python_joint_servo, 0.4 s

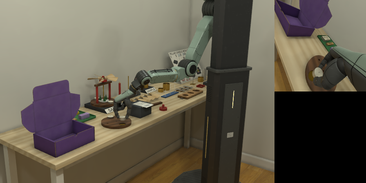R joints -103 25 69 -28 -69 50, 4 643 68, 0 -1 -100, 54 84 -1, 19, tips 20 29 149, 20 81 151, 9 54 78, -13 50 70. Torso joints 754. Base. Camera -1748 1265 735, 89 -36 -27, -38 -93 0
arm.servo_j([-1.805, 0.430, 1.205, -0.483, -1.208, 0.879])
arm.gripper.move(0.019)
arm.move_thumb(0.020, 0.029, 0.149)
arm.move_index(0.020, 0.081, 0.151)
arm.move_middle(0.009, 0.054, 0.078)
arm.move_ring(-0.013, 0.050, 0.070)
torso.move(0.754)
base.move(0.000, 0.000, 0.000)

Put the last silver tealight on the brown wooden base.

arm.servo_j([-1.806, 0.437, 1.128, -0.498, -1.135, 0.919])
arm.gripper.move(0.004)
arm.move_thumb(0.020, 0.036, 0.148)
arm.move_index(0.021, 0.073, 0.149)
